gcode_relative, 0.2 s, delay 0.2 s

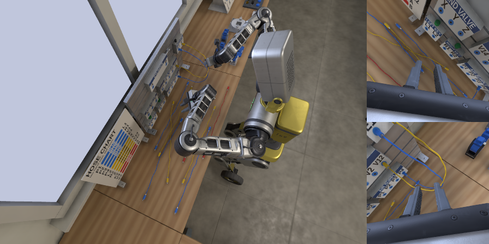R 431 -220 270, 54 -31 -78, -57 -82 -7, 27. L 439 118 249, 58 23 -78, 56 -81 18, 27. Base. Camera 176 534 1155, 23 -34 -91, -90 -44 -6

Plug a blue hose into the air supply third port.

T1 G91 G1 X-10.5 Y6.0 Z-3.6 A-1.3 B0.0 C-2.0 S26.5
T2 G91 G1 X-14.0 Y24.2 Z2.2 A2.8 B1.0 C2.4 S26.5
